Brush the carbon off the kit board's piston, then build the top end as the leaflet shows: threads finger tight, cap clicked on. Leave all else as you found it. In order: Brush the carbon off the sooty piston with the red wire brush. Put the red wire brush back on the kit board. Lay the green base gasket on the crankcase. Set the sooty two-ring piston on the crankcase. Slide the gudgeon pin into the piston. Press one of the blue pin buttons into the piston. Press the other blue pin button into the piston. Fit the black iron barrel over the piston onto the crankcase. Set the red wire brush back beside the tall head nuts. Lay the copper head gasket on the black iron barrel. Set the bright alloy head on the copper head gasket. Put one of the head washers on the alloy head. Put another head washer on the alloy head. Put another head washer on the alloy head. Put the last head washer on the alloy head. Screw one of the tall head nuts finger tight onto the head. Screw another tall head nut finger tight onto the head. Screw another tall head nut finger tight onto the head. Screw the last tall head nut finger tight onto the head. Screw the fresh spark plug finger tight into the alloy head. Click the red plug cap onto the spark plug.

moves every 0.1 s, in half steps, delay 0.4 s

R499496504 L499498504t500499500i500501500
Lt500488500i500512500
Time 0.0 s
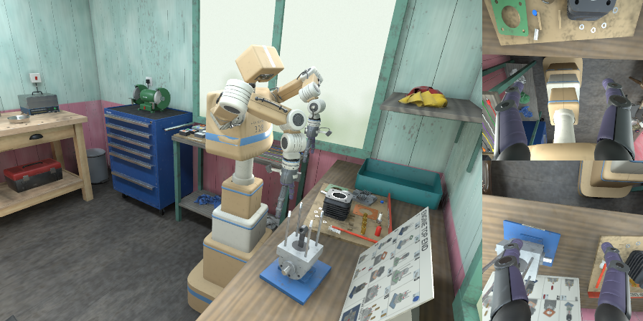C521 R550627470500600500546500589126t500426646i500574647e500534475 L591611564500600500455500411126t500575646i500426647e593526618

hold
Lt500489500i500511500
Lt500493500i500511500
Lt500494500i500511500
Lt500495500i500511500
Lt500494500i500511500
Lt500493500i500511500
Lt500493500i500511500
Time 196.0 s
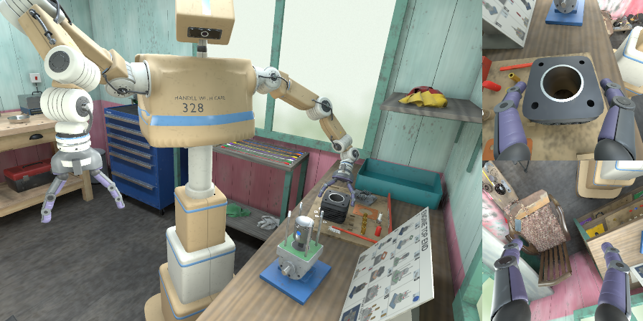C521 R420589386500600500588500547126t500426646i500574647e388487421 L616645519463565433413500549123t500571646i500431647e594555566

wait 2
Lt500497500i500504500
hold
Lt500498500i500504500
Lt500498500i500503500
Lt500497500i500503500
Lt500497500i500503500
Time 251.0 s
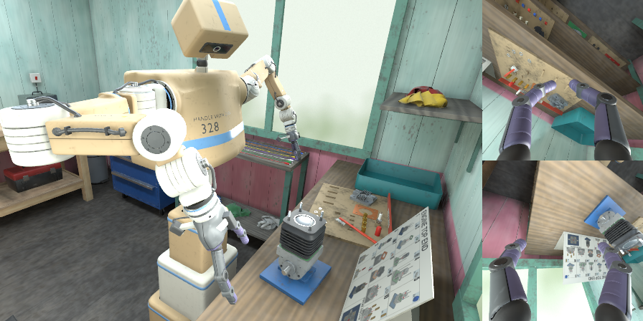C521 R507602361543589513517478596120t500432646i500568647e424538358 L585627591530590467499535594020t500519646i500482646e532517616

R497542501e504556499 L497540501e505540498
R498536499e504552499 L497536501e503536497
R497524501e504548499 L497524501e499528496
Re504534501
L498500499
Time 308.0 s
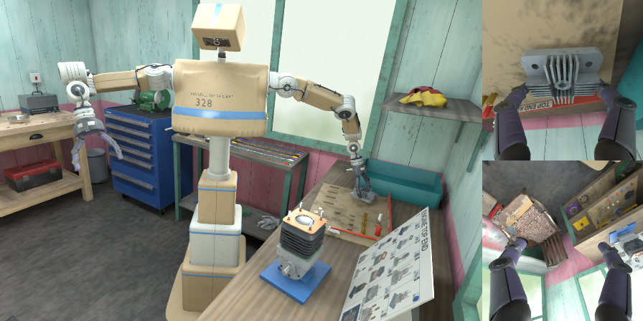C521 R388593468532589469592478533120t500432646i500568647e346541537 L670657566531590470570500571097t500558646i500444647e623552565

L446460419
L439456415
L436454418
L432454421497498501500
L432454423
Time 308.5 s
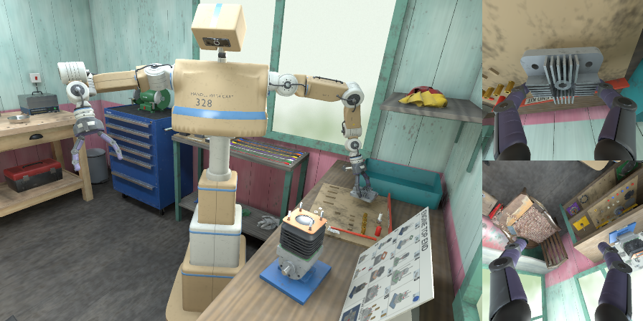C521 R388593468532589469592478533120t500432646i500568647e346541537 L664651555532590470570499572097t500558646i500444647e626537561

L433454426
L433454426499500502500
L433454426
L434452424499498502500
L435452424
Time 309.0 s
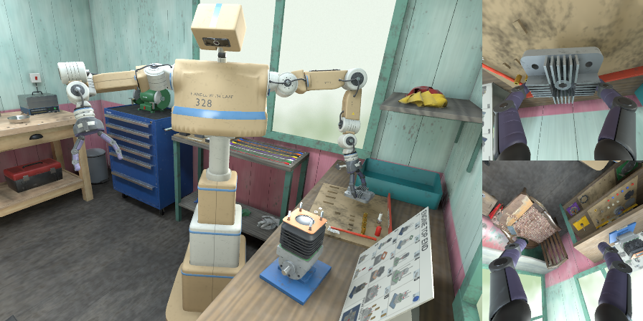C521 R388593468532589469592478533120t500432646i500568647e345541537 L645639530532590470569500573097t500558646i500444647e625521563

L437450425
L438448423
L441450420500498500500
L447452422
L463464442
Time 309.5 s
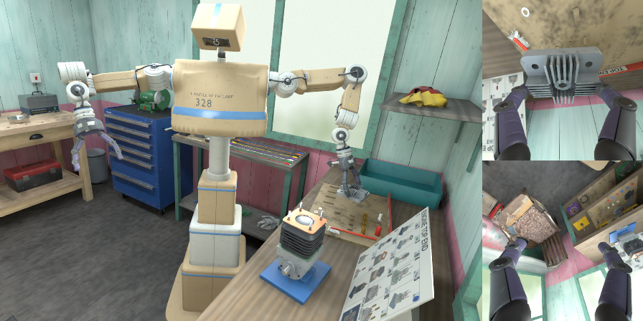C521 R388593468532589469592478533120t500432646i500568647e345541537 L627627509531590470568500573097t500558646i500444647e625519562

L475476464
L481484476e491518459
L481484476e491494454
L482480473e491484454
L482480473e490478456
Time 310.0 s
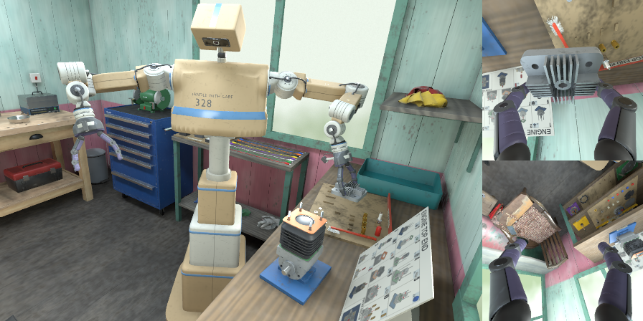C521 R388593468532589469592478533120t500432646i500568647e345541537 L614616490532590471567501574097t500558646i500444647e625536549

L473474457e480466436
Re502502494 L460462433500498500500e467456412
L450452419e452448402
L444454417e443444408
L442456418498498499500e431440412
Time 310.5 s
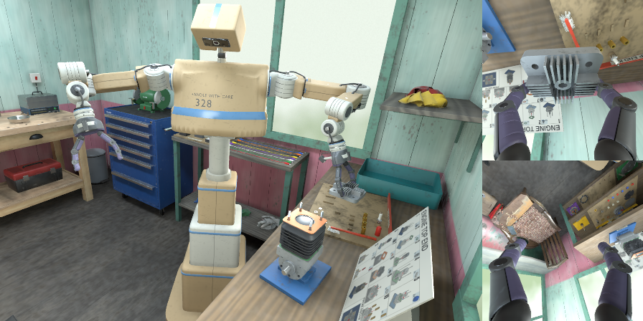C521 R388593468532589469592478533120t500432646i500568647e345541537 L609613482531590471567500574097t500558646i500444647e623535538

L439458419e422440420
L437466419e414450425
L433478419e410472430
L428486422e410492437
L425492425e404504441
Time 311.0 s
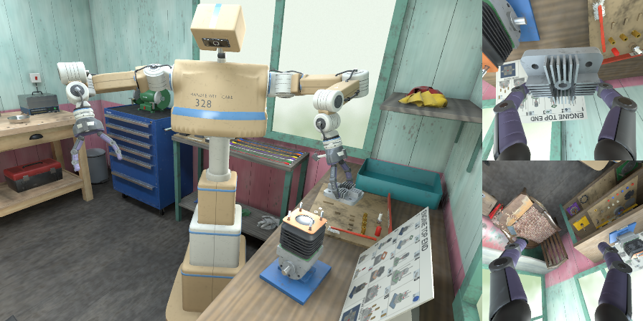C521 R388593468532589469592478533120t500432646i500568647e345541537 L595603459532590472566500576097t500558646i500444647e609521515

L425494429497500501500
L428496439
L444498455
L463500472
L481500487
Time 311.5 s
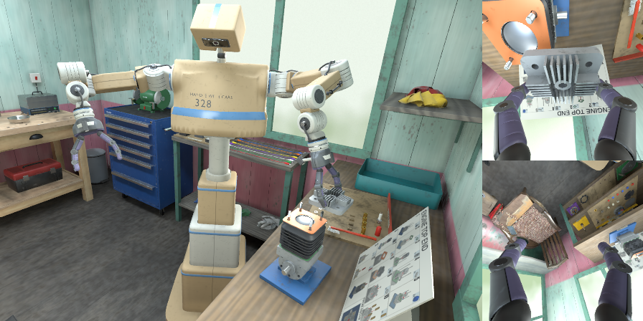C521 R388593468532589469592478533120t500432646i500568647e345541537 L576600437532590472565500576097t500558646i500444647e585515497

L495498496
hold
hold
L502496505500498500500
hold
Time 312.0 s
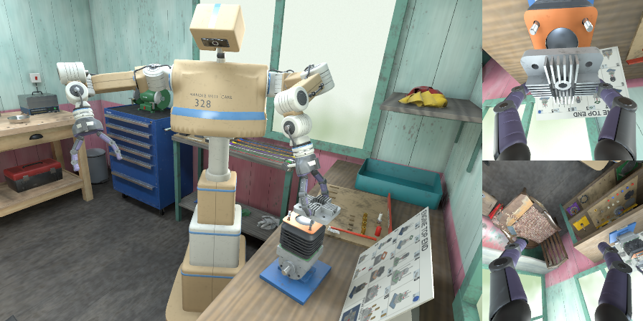C521 R387593468533589469592478533120t500432646i500568647e345541537 L564601427532590472565501576097t500558646i500444647e568518490

hold
hold
hold
hold
L504494506
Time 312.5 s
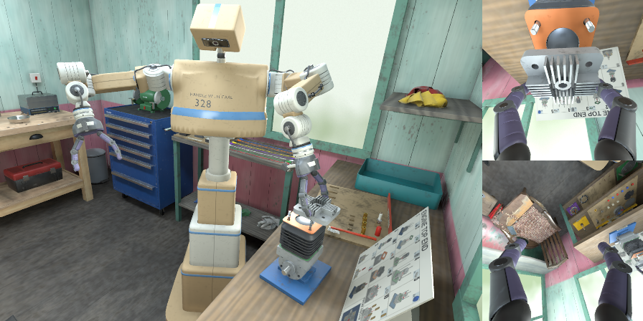C521 R387593468533589469592478533120t500432646i500568647e345541537 L564601427532590472565501576097t500558646i500444647e567519490

hold
L505496504
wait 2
L485494518
L470496532
L469502534
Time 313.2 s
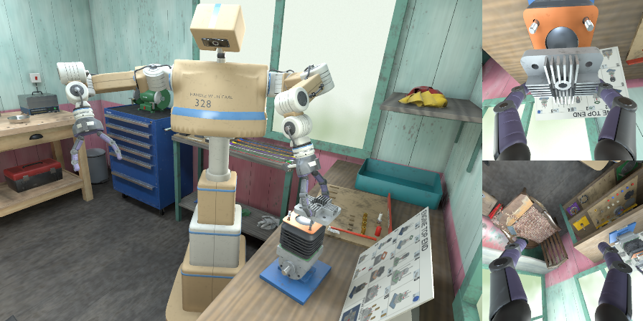C521 R387593468533589469592478533120t500432646i500568647e345541537 L565601427532590472565501576097t500558646i500444647e567519490

L479508524
L490506516
L497500508502502501500
hold
L503496503500500500500
